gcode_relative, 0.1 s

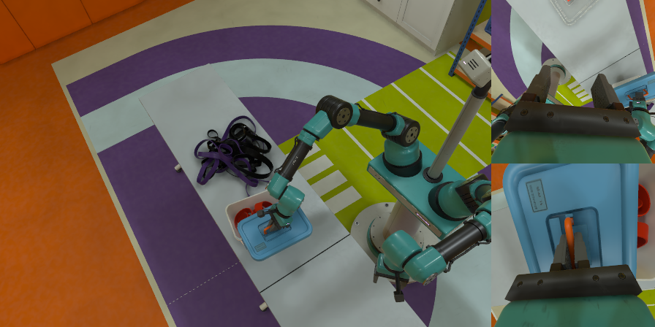R 765 -189 230, 49 -6 -87, -14 -99 -1, 9. L 640 273 495, 11 14 -99, 63 -78 -4, 70. Camera 1119 397 1805, -24 -49 -84, -82 57 -10

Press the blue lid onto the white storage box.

T1 G91 G1 X0.7 Y-24.1 Z-0.4 A-0.1 B-0.2 C-1.1 S0.4
T2 G91 G1 X0.0 Y-0.1 Z0.0
